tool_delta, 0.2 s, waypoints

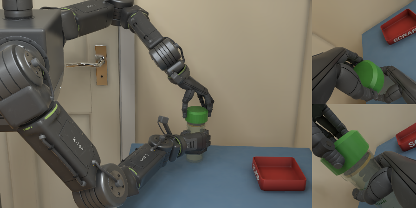R 125 569 1343, 11 16 98, 99 -1 -11, 24, tips 14 16 103, 18 55 104, 4 51 104, -10 58 101, -22 67 92. L 119 497 1315, -2 100 -1, -95 -2 -31, 60, tips 12 -7 105, 18 -79 106, 3 -79 105, -11 -76 102, -24 -78 91. Base. Camera 1466, 0 34 94, 100 -1 0

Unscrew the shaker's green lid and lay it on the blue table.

R496500500499499501485t498524495i499484496m500494498r500495499l499500500 L505497500501501452485t503469494i499515501m501510500r500500500l500500500 B500500500
